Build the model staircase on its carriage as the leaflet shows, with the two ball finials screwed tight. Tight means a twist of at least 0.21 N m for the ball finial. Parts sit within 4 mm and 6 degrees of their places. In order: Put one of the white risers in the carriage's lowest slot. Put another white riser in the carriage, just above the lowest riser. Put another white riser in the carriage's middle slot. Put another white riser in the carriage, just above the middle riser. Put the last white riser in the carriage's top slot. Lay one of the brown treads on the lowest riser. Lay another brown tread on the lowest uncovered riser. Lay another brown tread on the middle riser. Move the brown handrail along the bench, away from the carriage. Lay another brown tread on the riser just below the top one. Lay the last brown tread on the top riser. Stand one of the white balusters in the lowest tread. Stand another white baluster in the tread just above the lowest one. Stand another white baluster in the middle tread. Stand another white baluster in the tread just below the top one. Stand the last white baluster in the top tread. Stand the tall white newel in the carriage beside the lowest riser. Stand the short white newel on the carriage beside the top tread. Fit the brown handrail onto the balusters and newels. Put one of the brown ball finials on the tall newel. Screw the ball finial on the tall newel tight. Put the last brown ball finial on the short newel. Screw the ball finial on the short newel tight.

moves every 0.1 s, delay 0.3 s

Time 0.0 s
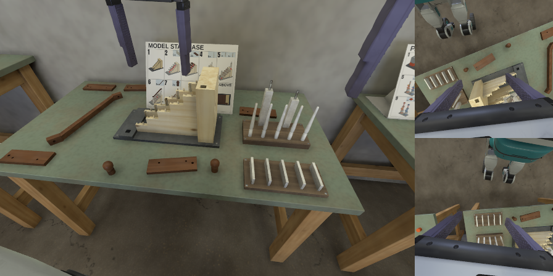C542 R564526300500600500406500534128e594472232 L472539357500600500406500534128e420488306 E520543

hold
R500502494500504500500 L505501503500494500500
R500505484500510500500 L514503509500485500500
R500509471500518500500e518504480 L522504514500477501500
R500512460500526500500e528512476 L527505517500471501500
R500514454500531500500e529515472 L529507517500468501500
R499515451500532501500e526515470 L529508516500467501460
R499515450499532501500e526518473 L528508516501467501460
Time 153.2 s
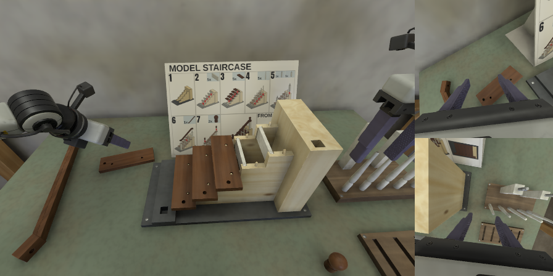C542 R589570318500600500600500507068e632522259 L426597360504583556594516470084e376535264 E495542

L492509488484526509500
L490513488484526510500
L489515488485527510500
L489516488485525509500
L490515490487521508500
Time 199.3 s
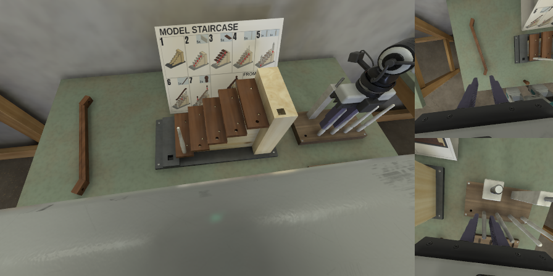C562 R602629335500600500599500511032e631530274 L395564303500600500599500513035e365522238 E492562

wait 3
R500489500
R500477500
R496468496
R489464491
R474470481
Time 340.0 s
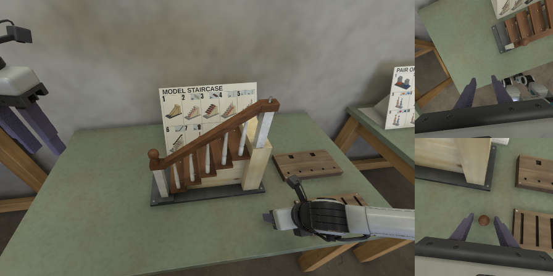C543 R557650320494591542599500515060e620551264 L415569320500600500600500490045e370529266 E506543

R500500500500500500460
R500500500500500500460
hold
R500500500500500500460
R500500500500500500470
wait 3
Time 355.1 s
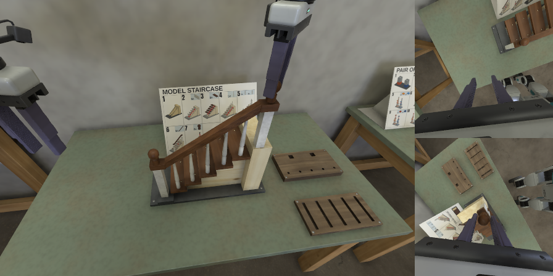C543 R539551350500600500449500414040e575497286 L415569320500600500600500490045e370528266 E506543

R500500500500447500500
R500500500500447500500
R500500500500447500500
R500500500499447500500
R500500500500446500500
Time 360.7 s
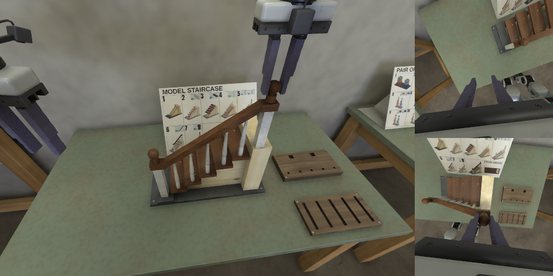C543 R539551350500600500600500497030e577503288 L415569320500600500600500490045e370528266 E506543

R500500500500553500500
R500500500500554500500
R500500500500554499500
R500500500500553499500
R500500499500553500500
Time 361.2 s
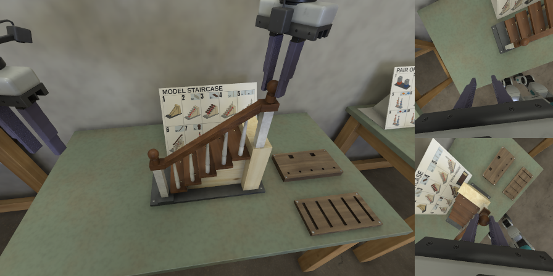C543 R539551351500600500551500414030e576500287 L415569320500600500600500490045e370528266 E506543

R500500499500552500500
R500500500500542500500
R500500500499530500510
R500500500500517500500
hold
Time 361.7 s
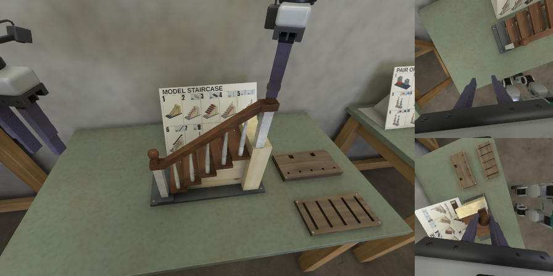C543 R539551350500600500456500410030e576498286 L415569320500600500600500490045e370528266 E506543

hold
hold
hold
hold
hold
hold
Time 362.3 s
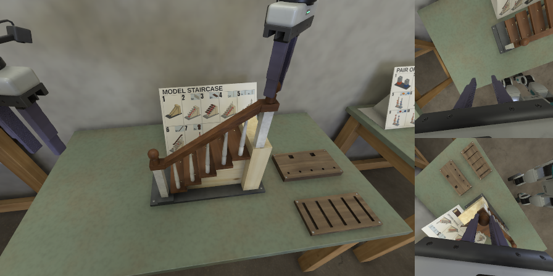C543 R539551350500600500439500421030e576497286 L415569320500600500600500490045e370528266 E506543

hold
R500500500500489500500
R500500500500476500500
R500500500499462500500e499502500
R500500500499452500500
R499499500500448500500
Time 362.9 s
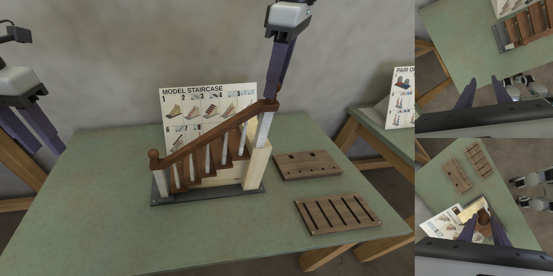C543 R539551350500600500448500414040e576498286 L415569320500600500600500490045e370528266 E506543

R499500500500447500500
R500500500500446500500
R500500500500446501500
R500500500500447501500
R501500500500447500500
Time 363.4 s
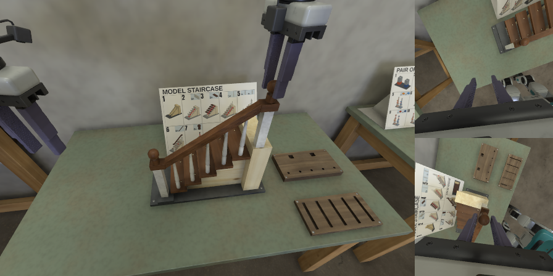C543 R539551350501600500537499407040e576499287 L415569320500600500600500490045e370528266 E506543

R500500500500447500500
R500500500500447500500
R500500500500446500500
R500500500500446500500
R500500500500447501500
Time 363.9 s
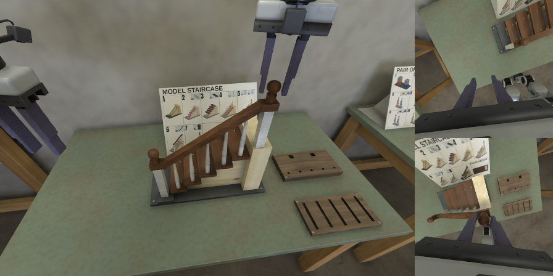C543 R539551350500600500598500482040e577502288 L415569320500600500600500490045e370528266 E506543

R500501500500447500500
R500500500500447500500
R499500500500447500500e499500501
R499500500499447500500
R500500500499446500500
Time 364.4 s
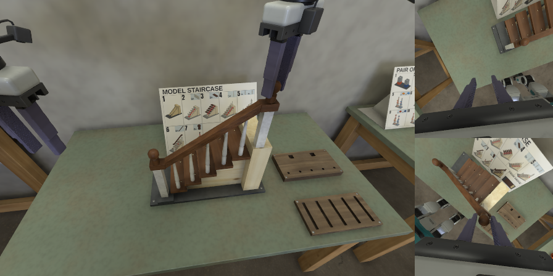C543 R539551350500600500567500574040e577504289 L415569320500600500600500490045e370528266 E506543

R500500500500446501500
R501500500500447501500
R500500500500447500500
R500500500500447500500
R500500500500447500500
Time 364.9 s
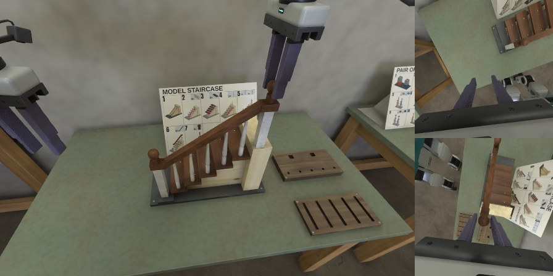C543 R539551350500600500472500596040e577505289 L415570320500600500600500490045e370528266 E506543

R500500500500447500500
R500500500500446500500
R500500500500448500500
R500500500500458500500
R500500500500470500487
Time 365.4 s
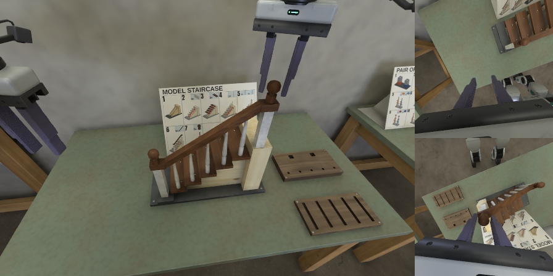C543 R539551350500600500404500528040e577507290 L415569320500600500600500490045e370528266 E506543

R500501500500484500500
hold
hold
R500500500500500500500
hold
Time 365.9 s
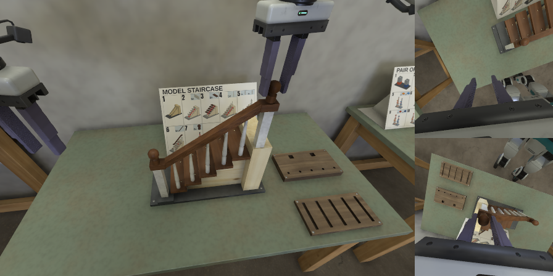C543 R539552350500600500404500470040e577508290 L415569320500600500600500490045e370528266 E506543

hold
R500500500500500500496
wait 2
R500500500500511500500
R500500500500525499500
R500500500500538499500
R500500500500548500500
R500500500500552500500e500495498
